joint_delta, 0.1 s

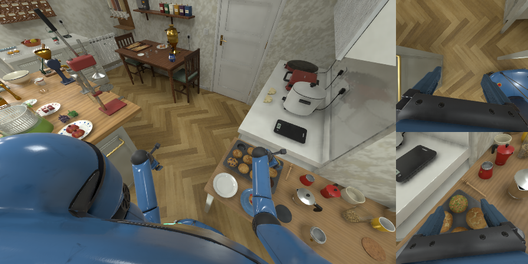R joints -9 18 77 -44 -75 -111, 636 -283 125, 41 -62 -67, -83 -56 0, 85. L joints 38 -14 126 5 -91 122, 359 409 133, 35 15 -93, -31 -91 -26, 94. Torso joints 801. Base. Camera 102 28 872, 60 23 -77, 36 -93 0

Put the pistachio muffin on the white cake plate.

R510548429497520513500 L501499501501500499500 B500500500
